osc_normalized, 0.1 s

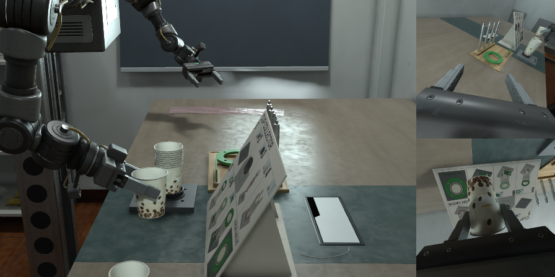R 270 -580 187, 85 16 -51, -19 98 0, 60. L 427 324 194, 40 -86 -31, -91 -42 2, 88. Base. Camera 352 -1556 625, 4 94 -33, 100 -4 -1

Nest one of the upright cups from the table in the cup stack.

[0.014, 0.129, 0.063, -0.001, 0.006, 0.100, -0.08, 0.000, 0.000, 0.000, 0.000, 0.000, 0.000, -0.60, 0.000, 0.000, 0.000]
